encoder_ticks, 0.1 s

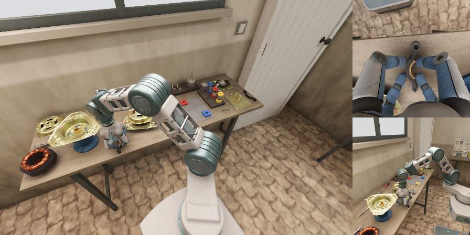R joints 33 -71 36 89 3 57 1, 547 164 867, 0 -4 -100, 83 56 -2, 38, tips 0 -30 157, 27 0 156, 0 28 156, -28 0 157. Torso joints 559. Base. Camera 9 124 1531, 60 -34 -73, -49 -87 0
2427,1241,2457,3058,2081,2693,2059,38,0,-30,157,27,0,156,0,28,156,-28,0,157,559,0,0,2048

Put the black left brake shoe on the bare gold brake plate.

2427,1243,2461,3057,2077,2692,2060,45,0,-31,157,33,0,158,0,33,158,-32,0,158,559,0,0,2048
